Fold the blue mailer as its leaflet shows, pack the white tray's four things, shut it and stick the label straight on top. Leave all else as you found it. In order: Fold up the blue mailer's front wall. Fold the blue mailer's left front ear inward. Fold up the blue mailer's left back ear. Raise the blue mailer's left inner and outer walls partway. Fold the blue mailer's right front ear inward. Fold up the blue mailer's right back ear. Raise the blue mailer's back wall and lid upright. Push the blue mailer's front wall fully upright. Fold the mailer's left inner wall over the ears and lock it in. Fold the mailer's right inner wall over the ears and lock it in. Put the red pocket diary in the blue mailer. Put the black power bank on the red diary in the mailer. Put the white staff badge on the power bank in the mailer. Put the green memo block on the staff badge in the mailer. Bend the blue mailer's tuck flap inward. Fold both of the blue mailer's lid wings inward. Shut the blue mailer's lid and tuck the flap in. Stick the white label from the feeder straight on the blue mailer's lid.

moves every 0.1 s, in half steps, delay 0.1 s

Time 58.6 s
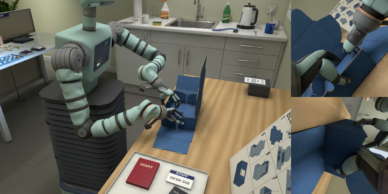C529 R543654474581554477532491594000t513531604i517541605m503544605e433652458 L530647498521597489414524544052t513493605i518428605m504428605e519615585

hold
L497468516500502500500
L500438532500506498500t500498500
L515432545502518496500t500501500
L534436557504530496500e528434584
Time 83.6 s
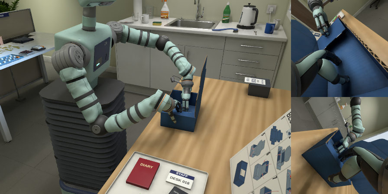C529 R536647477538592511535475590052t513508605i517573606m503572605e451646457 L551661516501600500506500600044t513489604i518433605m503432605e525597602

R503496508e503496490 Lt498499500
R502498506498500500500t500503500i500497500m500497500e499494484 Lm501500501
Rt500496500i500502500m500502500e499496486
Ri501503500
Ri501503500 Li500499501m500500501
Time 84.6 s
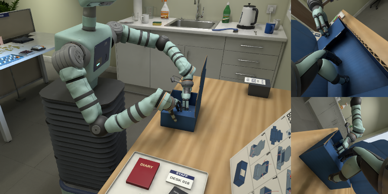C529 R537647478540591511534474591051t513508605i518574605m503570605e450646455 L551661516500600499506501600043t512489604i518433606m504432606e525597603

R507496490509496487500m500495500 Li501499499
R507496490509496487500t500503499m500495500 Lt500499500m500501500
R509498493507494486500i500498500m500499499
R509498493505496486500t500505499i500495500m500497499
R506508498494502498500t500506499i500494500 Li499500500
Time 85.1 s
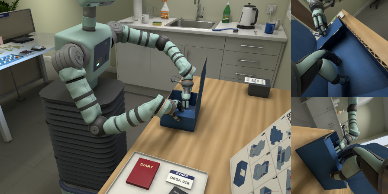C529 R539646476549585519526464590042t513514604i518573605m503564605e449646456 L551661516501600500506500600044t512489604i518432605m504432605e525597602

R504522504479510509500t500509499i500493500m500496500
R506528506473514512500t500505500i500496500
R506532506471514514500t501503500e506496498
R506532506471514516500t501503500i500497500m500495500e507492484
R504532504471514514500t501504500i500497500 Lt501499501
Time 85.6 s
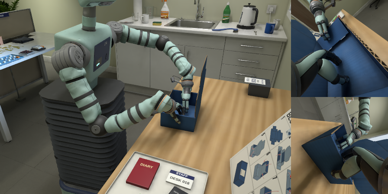C529 R540653477542591494538488592032t512519604i518566605m503562605e450646456 L551661516501600500506500600044t512489604i518432605m503432605e525597602

R502520502481510509500t501506499i500496499m501494499
Rt501507498i500496499m501494499 Lm500502501
R500500500t501509498i500496499 Lt501499500
Rt501509498i500496500m500495500
Rt501510498i500496500
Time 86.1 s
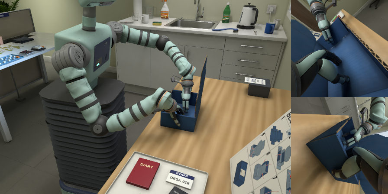C529 R540656476538591484543498590023t512523603i518560604m504557605e451646456 L551661516501600500506500600044t512489605i517432605m504433605e526597602

Rt501511498i500496500m500494499 Lm500501500
R500500502498498500500t502512497i500496499
R500500500t502514496i500496499m500493498 Lt502498500
R498500500t502515496i500495499m500492498
R498500498500500498500t502516496i500494499
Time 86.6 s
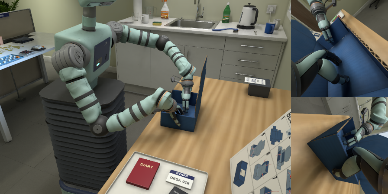C529 R540656476538591484542499591020t512524604i518557604m503557605e450646455 L551661516501600500506500600044t512489605i517432605m504432605e525597602

R498502498498500498500t502516495m501491497
R498502498t503517495i499493498m501490497
R498502496498500500500t503517494i499492497m501489496
Rt503518494i499491498
R498504494498500500500t503519493i500490498m500488496 Lm500503500
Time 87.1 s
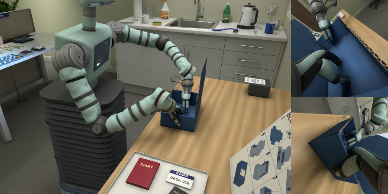C529 R540656476540590482542500591020t512525604i517558604m503558606e450646455 L551661516501600500506500600043t512488604i517432605m504432605e525597602

R496504494498498500500 Lt502499500
R496504494t503520493i500488497m501487496
R497504492498500500500t503521492i500487496m501486495
R497506492496500500500 Lm500503501
R497506492t503522491i500486495m501485494
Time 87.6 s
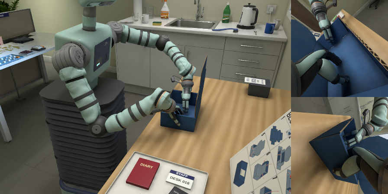C529 R540656475541589481540500591019t512526603i518558605m503558606e449646455 L551661516501600500506500600043t512488604i517432605m504432605e525597602

R495506490498500500500 Li500501501m500504501
R495506488502498498500t503523490i499484495m501484494 Lt502500501
R495506490508496497500t503524489i499483495m501483493
R495504490510494497500
R497504490510494497500t504524489i500481494m501482493 Li500500499
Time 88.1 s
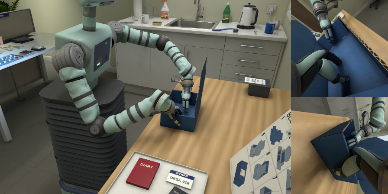C529 R539656475544589487537495593018t512529603i517559605m504559606e447646454 L551661516501600499506501600042t513488605i517433606m504433606e525597602

R497504492504498498500 Lt503501500m499503500
R496502494496502502500t504524489i500480493m500481492
R498502496492506505500
R498502498490506505500t504524488i499482493m501482492
Rt504526487i499482494m501482493 Lt503500500
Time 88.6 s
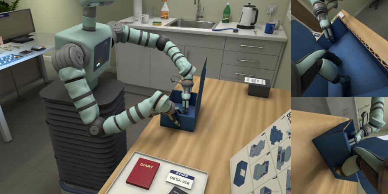C529 R539657474543589484539498592004t513534601i517550602m503551603e448646454 L551661516501600500507500600043t512489605i518433605m503434605e525597602

Lm500502500
Lm500501500
Rt505525486m503485493
Rt505524488i500488495m503486494
R500508498504498498500t504518492i500492497m501489495
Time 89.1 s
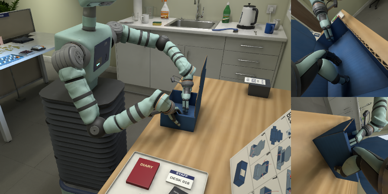C529 R539657474543589483539499592003t512534602i517549603m505550604e448646454 L551661516501600500507500600043t513489604i518433605m503433605e525597602

R498518498506496498500t502514494i500495498 Lm500501500
R498526498506498498500t502511496i500497499m500491496
R500532500i500497499m501493498 Lm500501500
R500530500502498500500t504510496i500498499m501494498 Lt503500500
R500536498t504509497i500499500 Li500500501
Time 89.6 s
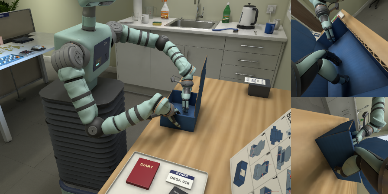C529 R539659474544589487538494592005t510532602i517549603m503550604e446647454 L551661516501600500506500600042t512488604i517433605m503433605e525597602

hold
R502500498500500500500t504509497i500501500m500496499 L502500498t503501500
Lm500500501
Rt504511497i500498500m500493499 Li501500500m500499500
Ri500498500m500494498 Lt498500500
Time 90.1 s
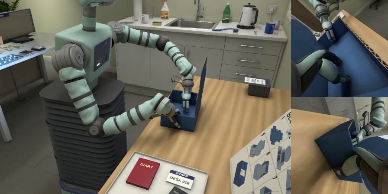C529 R539659474542590488538495592006t511531603i517550603m504549605e447646453 L551661516500600500506500600042t515489604i518434606m503434605e526597602

Rm500493498 Lm500498500
R500506498 Li500499500
R498526498502498496500
R498542496500498494500t503511496 Li500499500
R498542494
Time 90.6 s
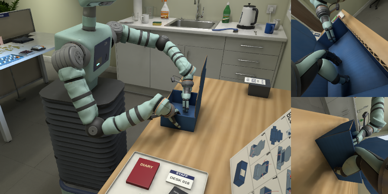C529 R539659475544589489538493592005t510530603i517549603m503548605e446647454 L551661516501600500506500600043t513488604i518433605m503432605e525597602

R502500498500500500500 L502500498
Rt505511497
L502498496
R496502500
Li499499500
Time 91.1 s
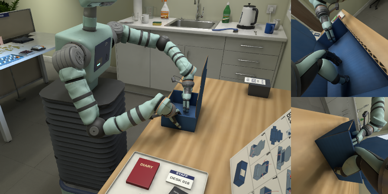C529 R539659474543590488538494592005t510530603i517549603m503548606e447646453 L552661516500600500506500600043t513488604i518433605m503433605e526597602

Rt502507498m500497499 L498490502
Rt500501500m500499500 L498472500
Rt500499500i500501500m500501500 L498450500
Rt500499500i500502500m500502500 L494428502
Rt500498499i500503500m500502499 L490414505498498500500
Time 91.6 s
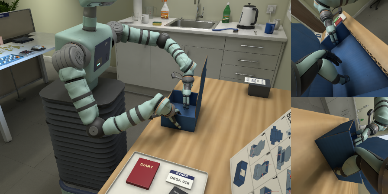C529 R539659475543589488538494592008t509528604i517549603m503550606e447646453 L551651516500600500506500600043t513488604i517433605m503432605e527591604

Rt500498500i500503501m500503500 L489408511494496498500
Rt501492500i500509501m500510500 L494420524486488495500
Rt502486501i500516502m500515500 L501450542476478492500e478478577
Rt502482501i500520502m500516500 L508474557467470490500e465494594
Rt502481501i500521501m500518500 L510488563461464487500e457510595
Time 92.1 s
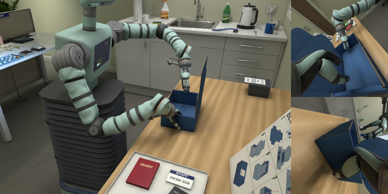C529 R539659475543589488538494592037t511515604i517566606m503564606e446646453 L551634525509598483490518598043t513488604i517433605m503432605e522582622

R494492500t501481500i500520500m500518500 L510496563461464487500e449528591
R482462503t501482499i500519497m500518499 L508500561461466487500e440558582
R470436506t501482496i500517493m500518497 L506500559461466485500
R465426508t501486495i500512493m501515496 L506500559461464485500
R466426498504510500500i501508495e503488480 L510498561461462489500
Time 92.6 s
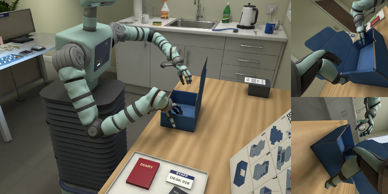C529 R535650475544589488538494592080t513490603i517592603m503590604e446646451 L554633539529586457467551580043t513488604i517433605m503432605e508593641

R470436474510528505500i501502498m500504498e497490482 L518496561460462495500
R473448452514542507500t501498499i500499500e490492477 L526490560462464503500
R474460440515550509500i500498501e485494479 L534480551467466518500
R471472430515554509500e477498480 L537472539472474532500
R462484419517556509500t499500500e465502481 L540468525477482540500
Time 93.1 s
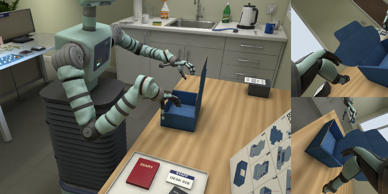C529 R527636465534593484567488573080t514484600i518596600m503596602e444643444 L561628553540571442442569544043t513488604i517433605m503432605e487619648

R454496409517558509500e453506483 L539464517481490545500
R447508400515558509500e445506486 L537460513483494547500
R443516396515556509500e441506488 L537460513485494547500e546420503
R441518394515556509500e445504490 L537460513485494547500
R441518394515558509500e452502493 L539460513485494547500
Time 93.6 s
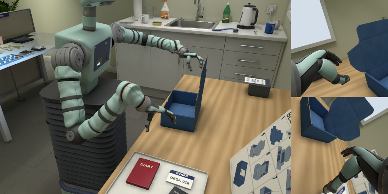C529 R512638435516598487597487519080t513484600i518595600m503596602e427645439 L572618558511571430412539527043t513488604i517433605m503432605e498598649

R441518394515558509500e458500493 L539460515485494547500
R441520394515556511500e467496492 L537460513483494547500
R441518394515556511500e473494490 L535460513483494547500
R450514410513548509500e483494491 L529468510485496539500
R471508452506526504500e492498493 L514482503492498522500
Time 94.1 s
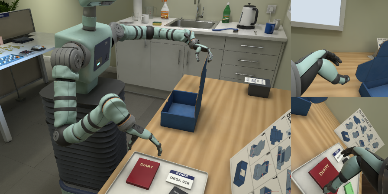C529 R497642409504600496595495471080t513484600i518595600m503596602e419644437 L581608561487560421402505519043t513488604i517433605m503432605e505590645

hold
hold
R500496502500500500500
hold
R498498500
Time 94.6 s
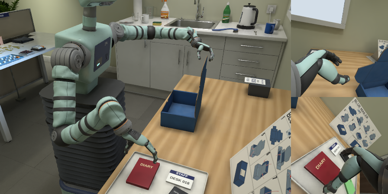C529 R495643406502600498593497464080t513484600i518595600m503596602e418643436 L582607561484558420402499519043t513488604i517433605m503432605e507590644

hold
hold
L496496502
hold
hold
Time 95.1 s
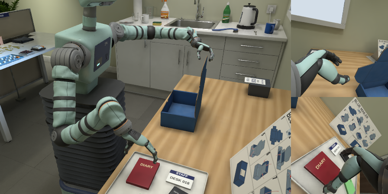C529 R495643406502600498593497464080t513484600i518595600m503596602e418643436 L582607561484558420402499519043t513488604i517433605m503432605e507590644

hold
R506530496
R514560495502500500500
R512564497 L498496500
R508556499
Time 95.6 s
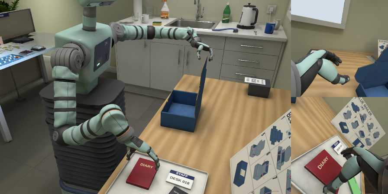C529 R497652405502600499593498464080t513484600i518595600m503596602e418645439 L582607561484558420402499519043t513488604i517433605m503432605e506590644

R502546498500500500500
R498538500
R498522502
hold
R498500500
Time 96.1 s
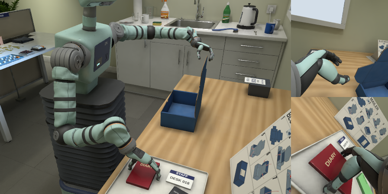C529 R498662405502600499593498464080t513483600i518595600m503596601e416648444 L582607561484558420402499519043t513488604i517433605m503432605e506590644

hold
Rt500502501i500499501m501498502
R498496500t500504503i500497503m501496503
R498492500i500496503
Rt500506503i500494503m500494503
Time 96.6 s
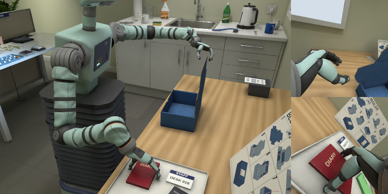C529 R498662405502600499593498464080t512485601i518594602m503595603e416648444 L582607561484558420402499519043t513488604i517433605m503432605e507590644

Rt500508503i500493503m500494502
Ri500494502m500493501
Rt501501501i500497501
Ri500501499
Rm500494500
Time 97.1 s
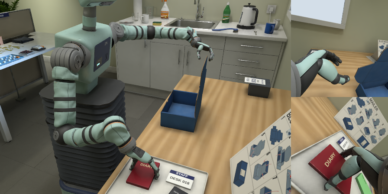C529 R498661405502600499593498464080t512488603i518588605m504589605e416648443 L582607561484558420402499519043t513488604i517433605m503432605e506590644

Ri500502499
Ri500503499m500493501
Rt500504501i500501500m500498501
Rt500509503i500497501m500497501
Rt500514503i500493502m500495501
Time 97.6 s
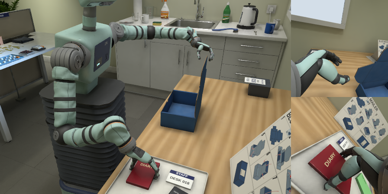C529 R498661405502600499593498464080t513489603i518591603m504586605e416648443 L582607561484558420402499519043t513488604i517433605m503432605e507590644

Ri500493502m500494501
Rt500514503i500493503m500490501
R500498498t500515503i499491503m500488500
hold
R498498500m500490500
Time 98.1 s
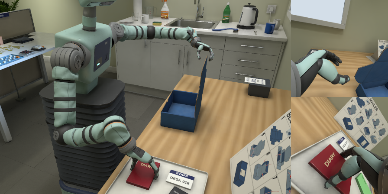C529 R498661405502600499593498464080t513491604i518587605m504585605e416648443 L582607561484558420402499519043t513488604i517433605m503432605e507590644

hold
hold
hold
hold
R500474502e514496495
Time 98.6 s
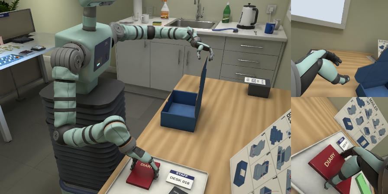C529 R498661405502600499593498464080t513491604i517587605m503585605e416648443 L582607561484558420402499519043t513488604i517433605m503432605e506590644

R504446506500496502500e523490482
R518422523500480500500
R533408544500464500500
R542418563500452500500
R541436577502444500500e549468463
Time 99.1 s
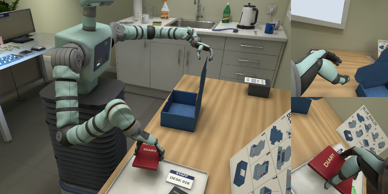C529 R505642414502600499599498487080t513491604i517586605m503585605e425641434 L582607561484558420402499519043t513488604i517433605m503432605e506590644

R538456585502440500500i500493502e548478479
R536472589502440500500e547484489
R534482591502440500500e548486495
R534484591502440498500e552486500
R537484595502440498500e560484506
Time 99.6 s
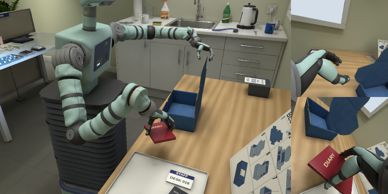C529 R515635438501600500590499543080t513491604i518586605m503585605e437636430 L582607561484558420402499519043t513488604i517433605m503432605e506590644

R539484601502440500500e569484513
R542488607502446500500e576486526
R548492610502452498500e580490538
R550496610502460498500e579492550
R550498610502468498500e574492561
